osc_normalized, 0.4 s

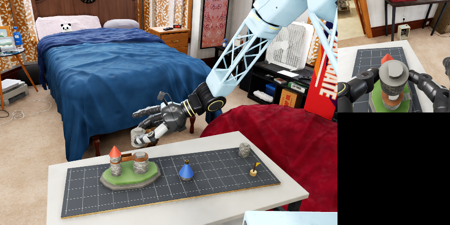R 621 479 194, -5 86 -51, 100 7 1, 47, tips 0 -36 176, 30 97 176, 0 34 178, -30 96 176. Camera -224 386 706, 89 -1 -45, 0 -100 2

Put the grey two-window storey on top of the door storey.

[0.016, -0.035, -0.180, 0.000, -0.001, 0.077, 0.58, 0.000, 0.000, 0.000, 0.000, 0.000, 0.000, 0.000, 0.000, 0.000, 0.000, 0.000, 0.000]
